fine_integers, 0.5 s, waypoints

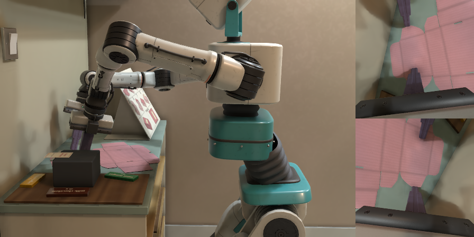R 635 -128 15, 20 22 -95, 85 44 28, 0. L 550 33 16, 31 -15 -94, -87 -44 -22, 0. Base. Camera 103 1290 412, 10 -98 -19, -99 -10 1
63514,-12834,1546,15601,26197,4560,0,54986,3275,1644,-25761,16419,-5411,0,0,0,0

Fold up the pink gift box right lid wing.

63176,-11845,2380,15618,26138,4462,48,54934,3334,378,-25828,16458,-5311,0,-1,4,2
